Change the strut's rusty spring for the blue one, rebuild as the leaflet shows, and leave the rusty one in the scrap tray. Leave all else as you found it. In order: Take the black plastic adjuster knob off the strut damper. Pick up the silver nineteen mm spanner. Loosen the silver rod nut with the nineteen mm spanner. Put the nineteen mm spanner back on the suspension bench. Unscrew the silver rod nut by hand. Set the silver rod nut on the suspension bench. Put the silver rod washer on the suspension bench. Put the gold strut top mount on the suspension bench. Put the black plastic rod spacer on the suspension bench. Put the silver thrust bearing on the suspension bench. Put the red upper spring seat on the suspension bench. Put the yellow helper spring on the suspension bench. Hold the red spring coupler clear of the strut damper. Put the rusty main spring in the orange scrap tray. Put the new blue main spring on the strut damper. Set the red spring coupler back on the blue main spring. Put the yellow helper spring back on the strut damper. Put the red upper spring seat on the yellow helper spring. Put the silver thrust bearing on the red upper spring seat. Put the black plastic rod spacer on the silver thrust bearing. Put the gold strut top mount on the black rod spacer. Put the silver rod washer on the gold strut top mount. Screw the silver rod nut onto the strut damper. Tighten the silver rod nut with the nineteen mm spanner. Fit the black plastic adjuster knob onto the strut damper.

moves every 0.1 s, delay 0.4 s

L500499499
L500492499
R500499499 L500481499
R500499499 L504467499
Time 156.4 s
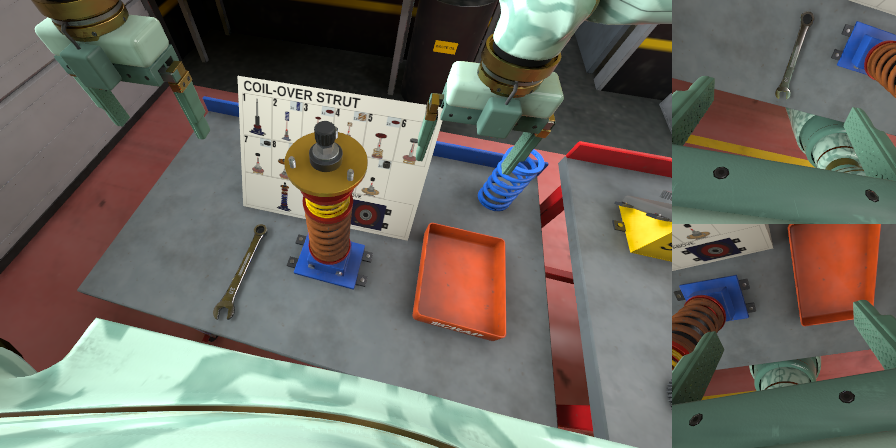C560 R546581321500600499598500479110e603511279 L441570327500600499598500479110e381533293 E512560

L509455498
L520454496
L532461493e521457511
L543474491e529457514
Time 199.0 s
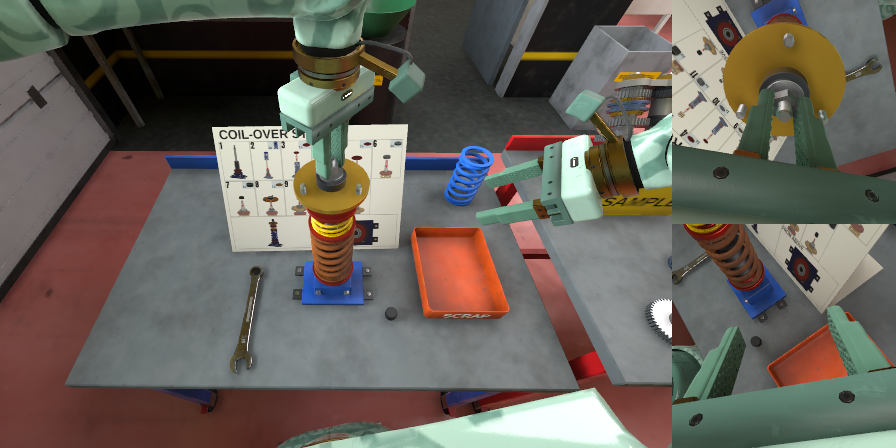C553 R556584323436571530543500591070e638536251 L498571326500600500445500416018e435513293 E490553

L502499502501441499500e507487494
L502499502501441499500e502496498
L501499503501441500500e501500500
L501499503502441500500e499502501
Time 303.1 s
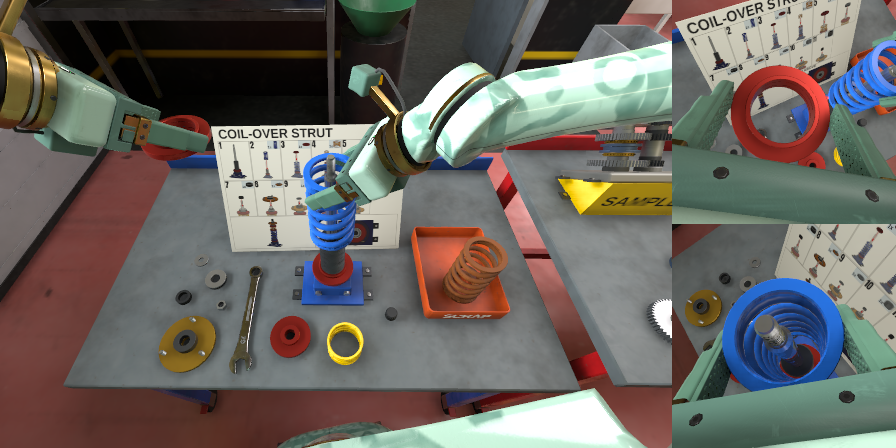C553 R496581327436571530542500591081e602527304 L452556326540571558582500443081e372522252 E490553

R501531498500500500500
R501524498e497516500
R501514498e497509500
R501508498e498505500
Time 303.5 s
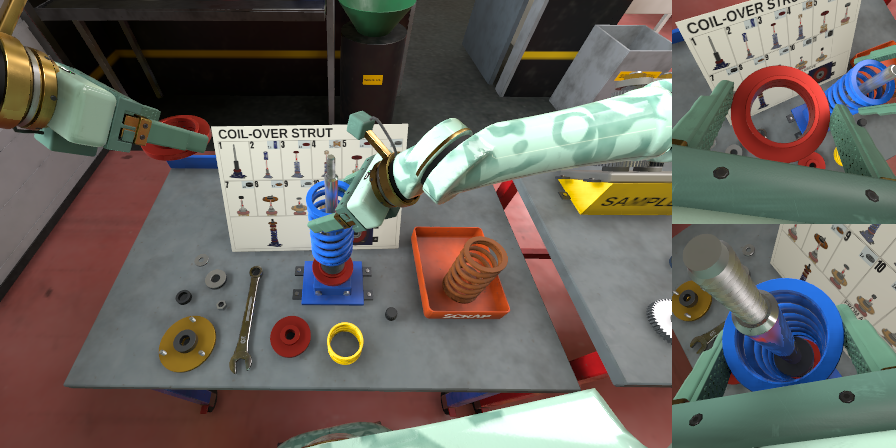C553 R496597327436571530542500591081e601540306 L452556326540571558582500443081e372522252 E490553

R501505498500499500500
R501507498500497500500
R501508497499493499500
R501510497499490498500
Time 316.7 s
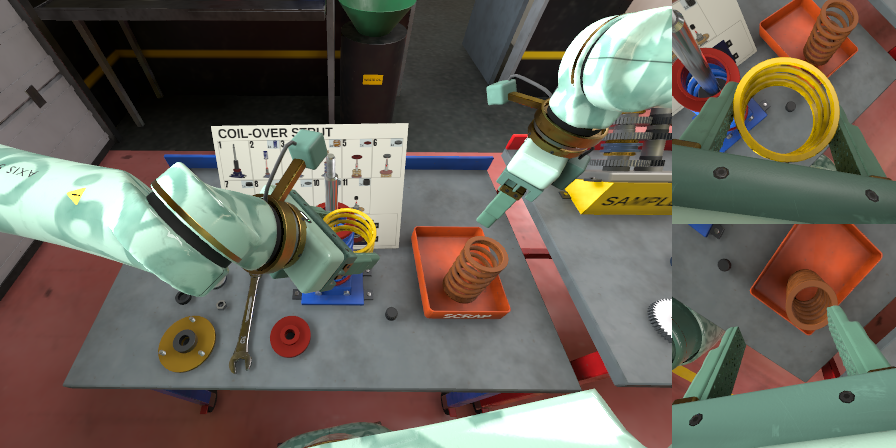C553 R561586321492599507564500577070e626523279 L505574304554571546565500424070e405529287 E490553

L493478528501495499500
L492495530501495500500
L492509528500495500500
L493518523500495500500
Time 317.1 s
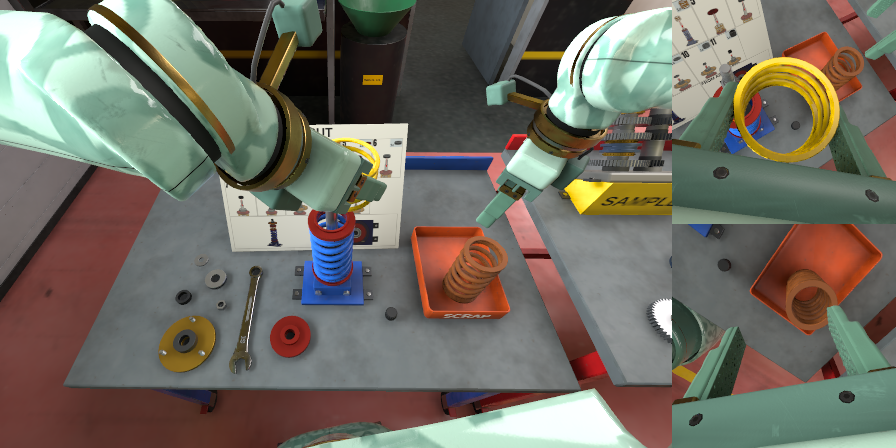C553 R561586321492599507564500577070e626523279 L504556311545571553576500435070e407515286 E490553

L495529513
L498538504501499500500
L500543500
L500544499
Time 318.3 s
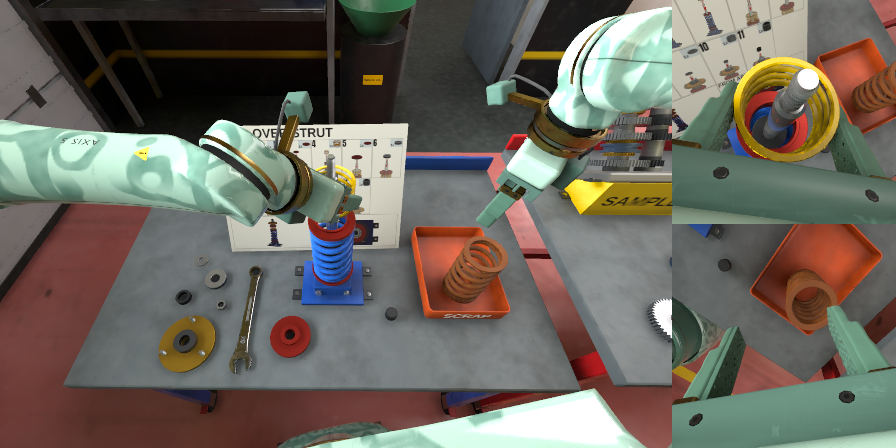C553 R561586321492599507564500577070e626523279 L500585327540571558582500443070e407539288 E490553

L500506499
L500513499
L500514499
L499510500
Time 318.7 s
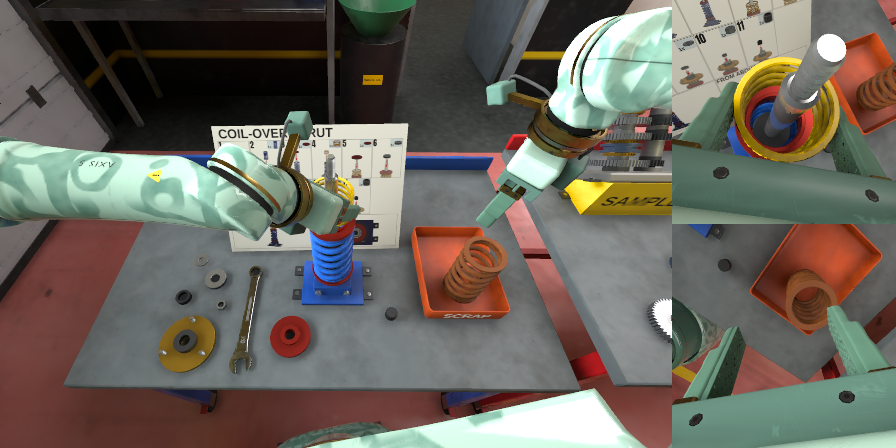C553 R561586321492599507564500577070e626523279 L500589327540571558582500443070e407542288 E490553

L500506500501502500500
L500505499500504500500
L500503499499509500500
L500502499499514501500
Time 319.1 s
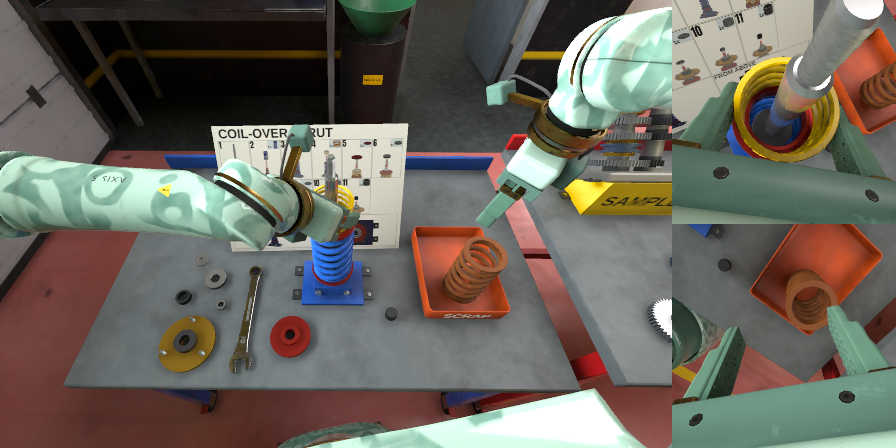C553 R561586321492599507564500577070e626523279 L500594327540571558582500443070e407546288 E490553

L500502499499516501500
L500502499500515500500e492490497
L499502499501511500500
L499502499501507501500
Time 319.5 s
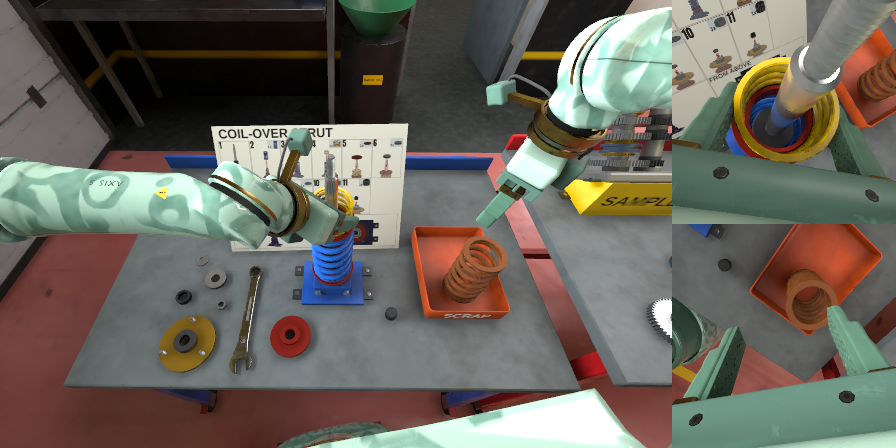C553 R561586321492599507564500577070e626523279 L500595327546571554576500435070e405547287 E490553

hold
hold
hold
L500499500500500500500
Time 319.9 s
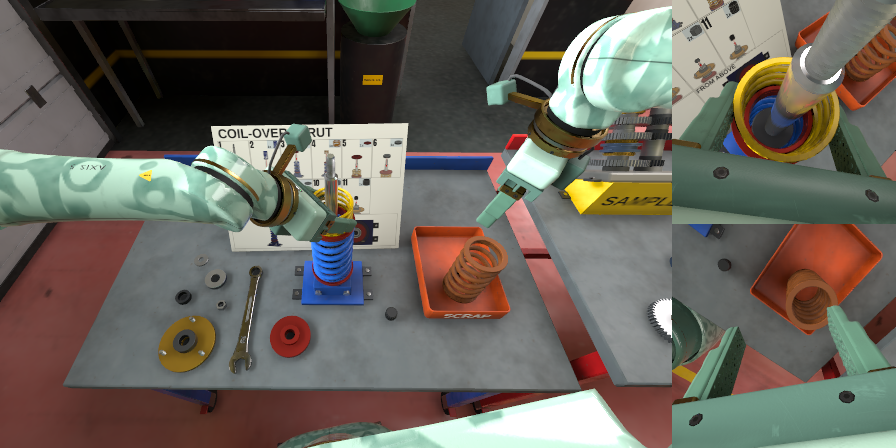C553 R561586321492599507564500577070e626523279 L500595327555570544563499422070e402543286 E490553

hold
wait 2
L500500499500500500527
hold
hold
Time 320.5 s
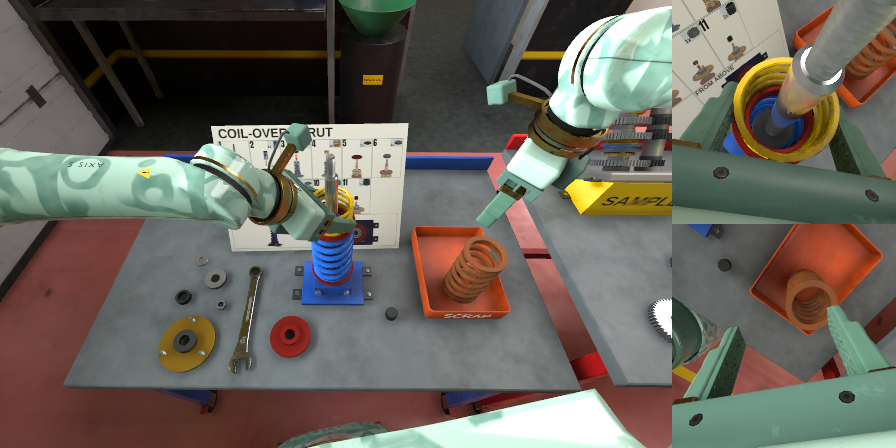C553 R561586321492599507564500577070e626523279 L501595327556570544562500421070e401542285 E490553

hold
L500499499
L495494496
L488487491500500501500
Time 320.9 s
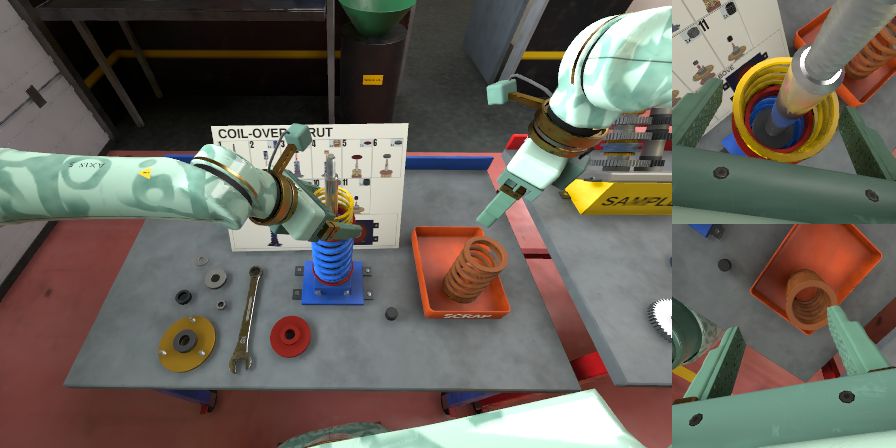C553 R561586321492599507564500577070e626523279 L501595327556571544562500421097e401542285 E490553

L481480485
L478477480
L480485481498497501500
L485498485495494502500
L489511487491490504500
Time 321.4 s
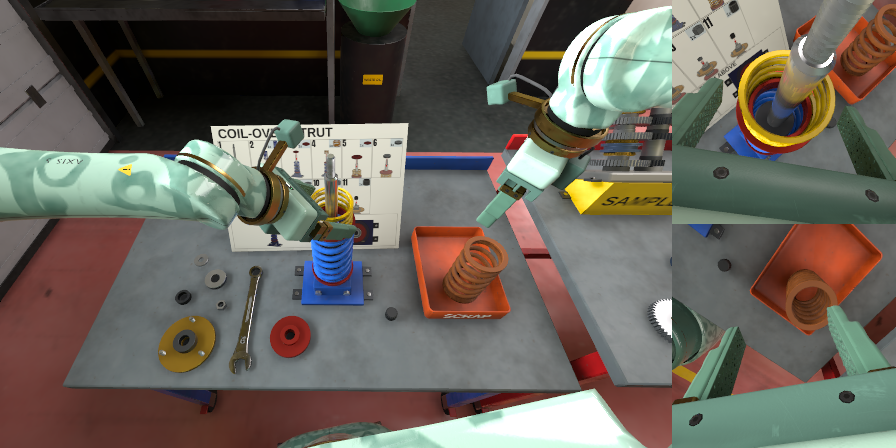C553 R561586321492599507564500577070e626523279 L496590323555571544562500421097e397539283 E490553

L491520487489488505500
L491526487488487506500
L491530487488486506500
L492531486488486506500
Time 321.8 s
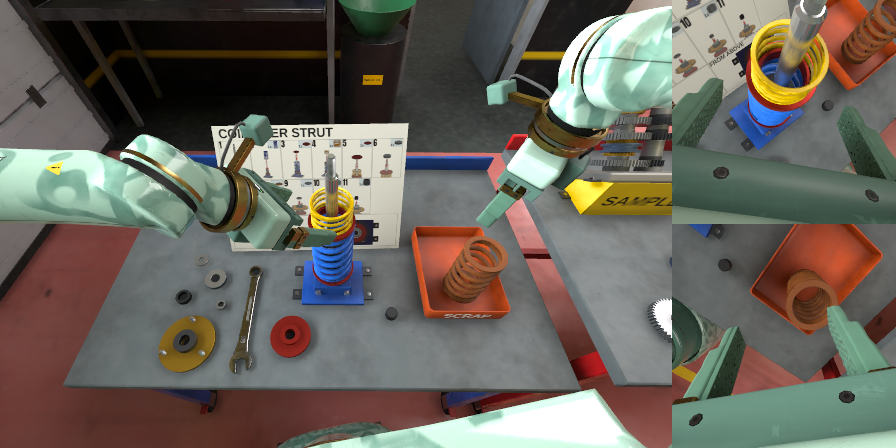C553 R561586321492599507564500577070e626523279 L489588317551574543566498425097e392535279 E490553

L493531486488486506461
L492531485488486506500
L492531485489486506500e515505509
L492530485489486506500
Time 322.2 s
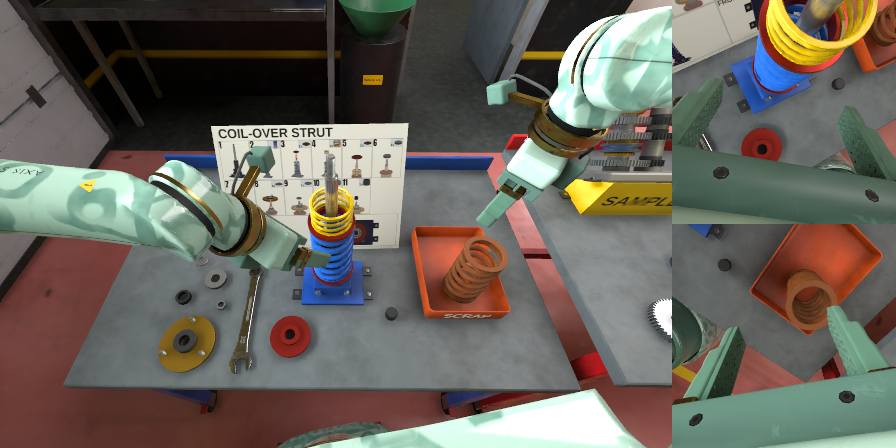C553 R561586321492599507564500577070e626523279 L485601311535586537582492443097e397537283 E490553

L493530485488486506500
L493530486488486506500
L493530485488486506500
L492530485488486506500
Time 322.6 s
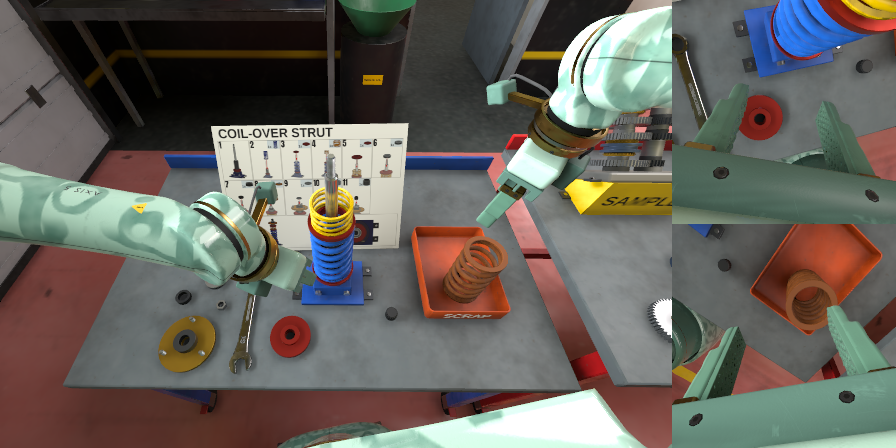C553 R561586321492599507564500577070e626523279 L482614304520594527592491463058e403540286 E490553

L492530484488486506500
L494528486490488505500
L495528489491490504500
L497527493494494502500
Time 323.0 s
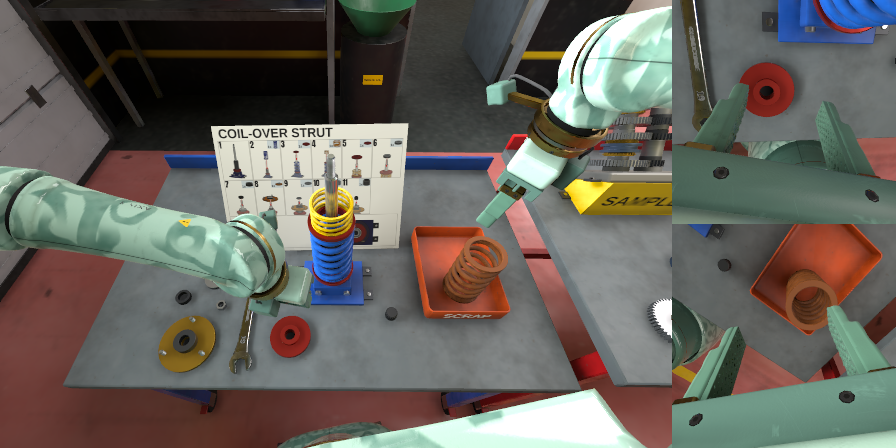C553 R561586321492599507564500577070e626523279 L479626299509599515598494482058e407544288 E490553

L498526496498497501500
L500518498
hold
hold
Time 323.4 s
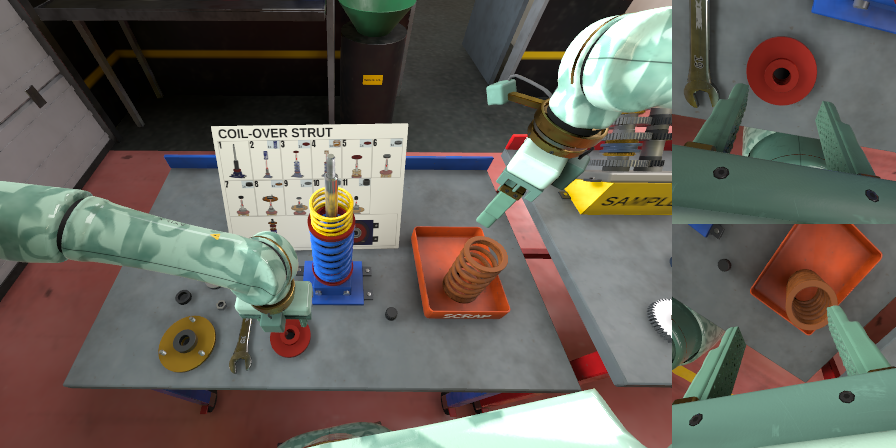C553 R561586321492599507564500577070e626523279 L477638294500600501600500499058e412551289 E490553

hold
L500508501
L500516501
L500519500
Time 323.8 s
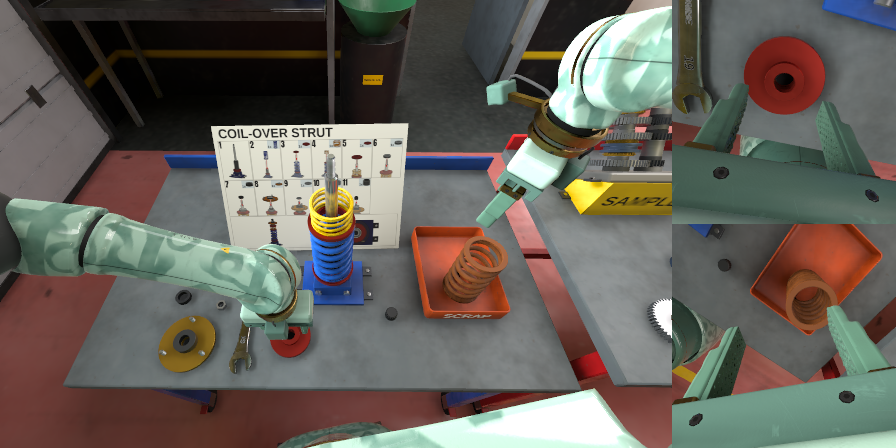C553 R561586321492599507564500577070e626523279 L477644293500600500600500500058e413556289 E490553

L499518500
L500516499
L500514500
L500508500
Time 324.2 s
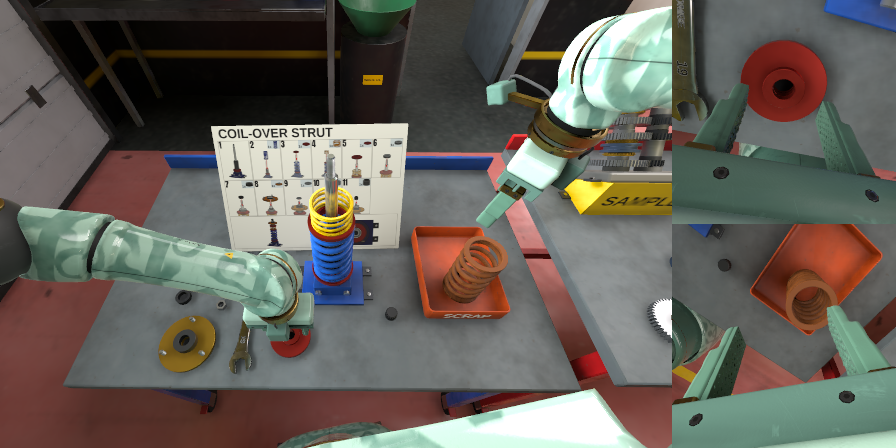C553 R561586321492599507564500577070e626523279 L477649294500600500600500500058e414558288 E490553

hold
hold
L500500500500500500460
L500500500500500500460
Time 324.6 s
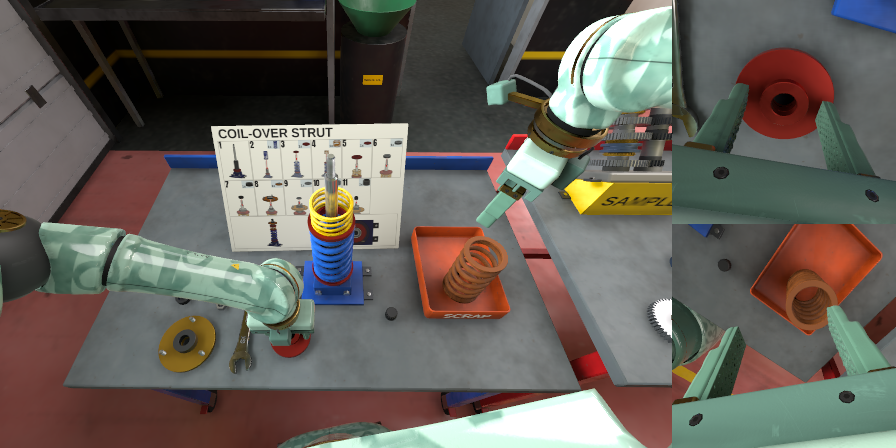C553 R561586321492599507564500577070e626523279 L477656294500600500600500500058e415564287 E490553

L500499500500500500460
L500499499500500500490
L500497499500500500490
L500487499500500500490
L500474500
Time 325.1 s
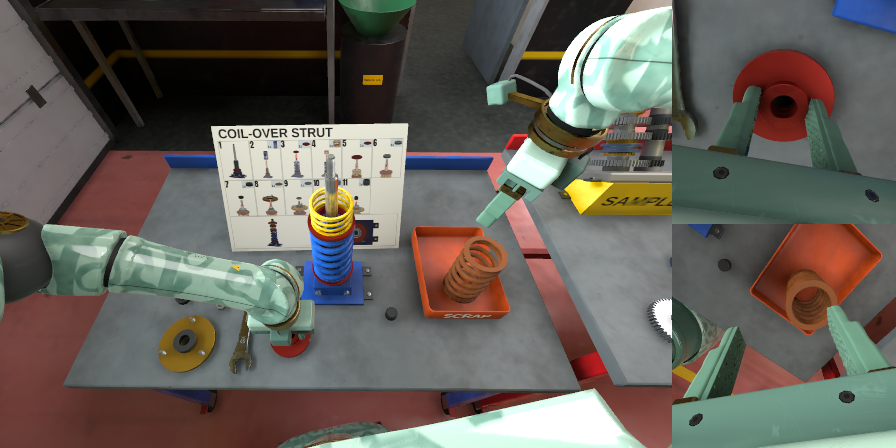C553 R561586321492599507564500577070e626523279 L477656294500600500600500500039e415564287 E490553

L501459502
L502448503
L504443505
L505443506
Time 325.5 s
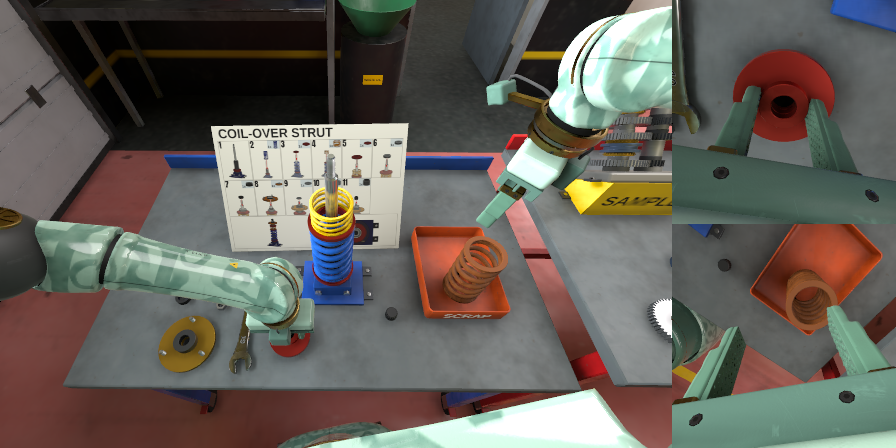C553 R561586321492599507564500577070e626523279 L477651293500600500600500500039e414560288 E490553

L506443507
L506443507
L506442507
L506442508
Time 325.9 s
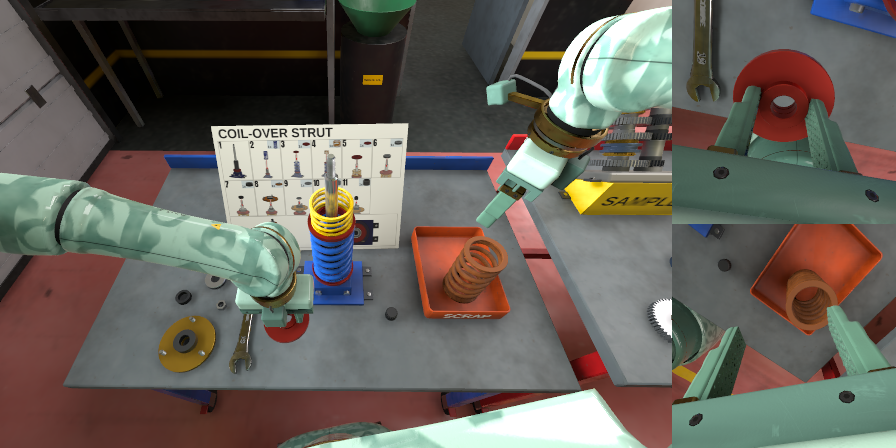C553 R561586321492599507564500577070e626523279 L478628296500600500600500500039e412544291 E490553

L506443508
L507443508
L508443509
L508443510
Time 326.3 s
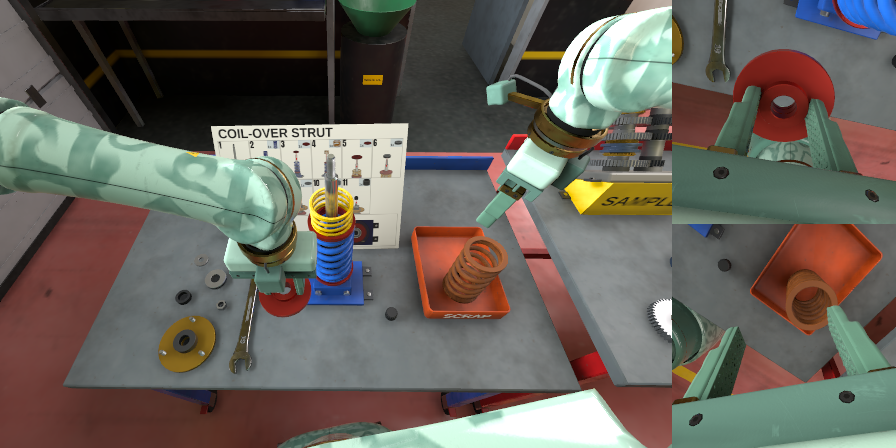C553 R561586321492599507564500577070e626523279 L480607299500600500600500500039e413531291 E490553

L509444512
L511445515
L514448519
L517453523
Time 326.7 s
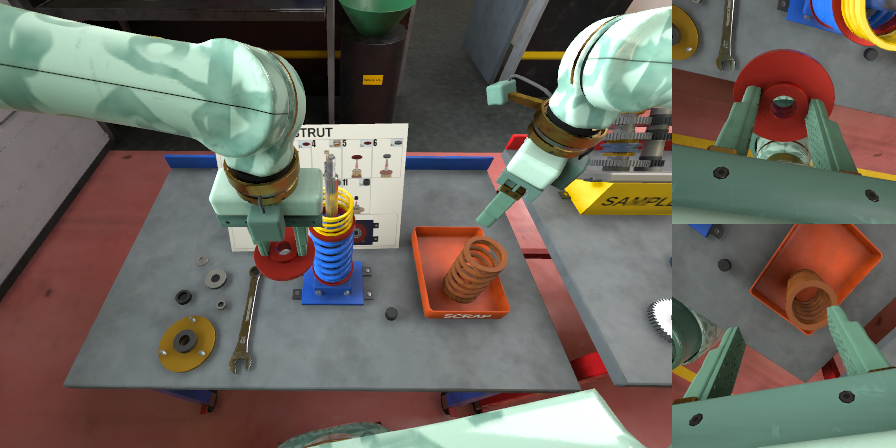C553 R561586321492599507564500577070e626523279 L483583303500600500600500500039e414514288 E490553

L520466527
L521480530
L519493529
L516502524
